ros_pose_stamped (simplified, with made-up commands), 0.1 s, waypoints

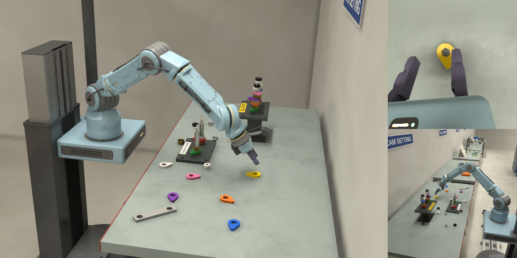R 723 -257 70, 57 9 -82, 16 -99 0, 50. Base. Camera 790 -1773 783, -17 91 -37, 98 20 2
pose: {position: {x: 0.7233, y: -0.2567, z: 0.0697}, orientation: {x: -0.951, y: -0.077, z: -0.300, w: 0.025}}
gripper: {position: 0.0502}
base: {forward: 0.0000, left: 0.0000, turn_left: 0.000}

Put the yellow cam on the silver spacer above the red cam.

pose: {position: {x: 0.7258, y: -0.2573, z: 0.0617}, orientation: {x: -0.952, y: -0.065, z: -0.300, w: 0.022}}
base: {forward: 0.0001, left: -0.0004, turn_left: 0.000}
